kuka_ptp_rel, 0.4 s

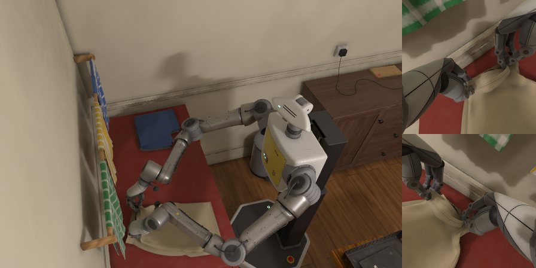R joints 63 28 -61 78 43 -63 60, 789 -31 884, -5 15 -99, 99 13 -3, 0, tips 20 54 130, 33 59 135, 6 60 135, -12 54 132. L joints 55 29 -46 80 42 -66 46, 792 101 882, -6 -18 -98, -99 14 3, 0, tips 18 -48 132, 25 -62 136, 6 -58 135, -11 -54 132. Torso joints 710. Base. Camera 672 841 2328, -15 -66 -74, -97 22 0

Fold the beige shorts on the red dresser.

L: PTP_REL {A1 1.02, A2 -1.77, A3 -0.53, A4 -5.33, A5 0.49, A6 2.79, A7 -2.14}
